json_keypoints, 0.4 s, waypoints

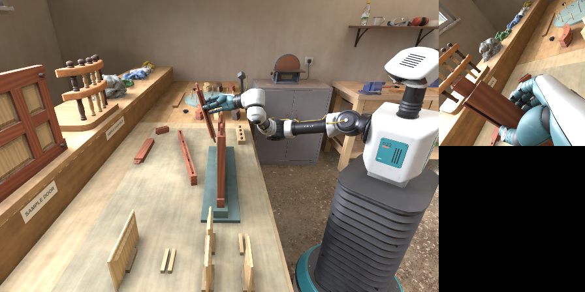R 471 -643 281, 81 -50 -30, -54 -84 -7, 32, tips 15 24 124, 22 71 125, 4 71 125, -13 73 122, -28 69 109. Base. Camera 1136 147 598, -62 -65 -44, -73 69 1
{"arm": {"points": [373.5, -582.7, 316.4, 485.0, -621.4, 282.6, 456.9, -664.6, 278.9], "thumb": [14.7, 24.5, 124.0], "index": [21.5, 70.8, 125.2], "middle": [3.9, 71.5, 125.0], "ring": [-12.8, 72.7, 121.9], "little": [-28.5, 68.9, 109.2]}, "base": [0.0, 0.0, 0.000]}

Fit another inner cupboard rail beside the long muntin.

{"arm": {"points": [347.2, -502.8, 284.7, 447.4, -570.8, 276.4, 422.5, -597.7, 277.4], "thumb": [14.9, 47.4, 117.0], "index": [21.4, 57.8, 122.1], "middle": [4.3, 65.5, 122.7], "ring": [-12.1, 66.7, 120.2], "little": [-27.9, 68.8, 109.2]}, "base": [0.2, -0.1, 0.000]}
